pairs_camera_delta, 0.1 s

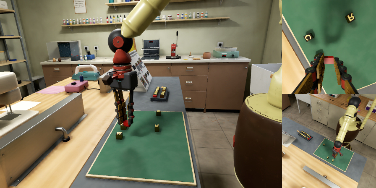R -55 92 679, 5 95 30, 86 11 -49, 23. Base. Camera 400, -4 -95 -32

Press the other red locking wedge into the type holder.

position x=+25 y=-21 z=+60 rotation rx=-0.2 ry=-2.0 rz=-1.9 grip=-6 | base forward=+0 left=+0 turn_left=+0.0
